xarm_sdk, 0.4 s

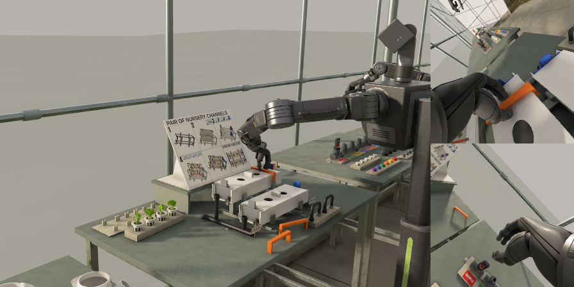R 523 -380 1222, 13 5 -99, 93 34 14, 20, tips 12 23 105, 20 56 105, 5 56 105, -8 34 55, -18 33 49. L 479 289 978, 0 -2 -100, -17 99 -2, 24, tips 13 -21 104, 19 -57 105, 6 -58 105, -9 -34 50, -18 -34 45. Base. Camera -839 1624 1545, 75 -61 -24, -63 -78 2
right.set_servo_cartesian([522.6, -379.5, 1222.3, 172.0, -0.2, 110.0])
right.set_gripper_position(208)
right.move_thumb(12.3, 23.4, 104.6)
right.move_index(20.0, 55.7, 105.2)
right.move_middle(5.5, 55.7, 105.0)
right.move_ring(-8.5, 33.8, 55.4)
right.move_little(-18.2, 33.1, 49.5)
left.set_servo_cartesian([478.6, 288.9, 978.0, -179.1, 0.0, -170.4])
left.set_gripper_position(256)
left.move_thumb(12.5, -20.6, 104.3)
left.move_index(19.5, -57.4, 105.0)
left.move_middle(5.7, -57.6, 105.1)
left.move_ring(-8.7, -34.1, 49.7)
left.move_little(-18.4, -34.1, 44.8)
base.move(0.0, 0.0, 0.0)

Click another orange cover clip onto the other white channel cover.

right.set_servo_cartesian([522.3, -379.6, 1222.5, 172.0, -0.2, 110.0])
right.set_gripper_position(204)
right.move_thumb(12.4, 23.5, 104.6)
right.move_middle(5.5, 55.7, 104.9)
right.move_ring(-8.5, 33.9, 54.7)
right.move_little(-18.0, 33.1, 49.5)
left.set_servo_cartesian([478.2, 289.1, 1000.3, -179.1, -0.1, -170.4])
left.set_gripper_position(282)
left.move_thumb(12.6, -19.0, 104.2)
left.move_index(19.5, -58.4, 105.0)
left.move_middle(5.6, -58.5, 105.1)
left.move_ring(-8.7, -34.0, 53.7)
left.move_little(-18.4, -33.5, 48.0)
base.move(0.1, 0.3, 0.0)
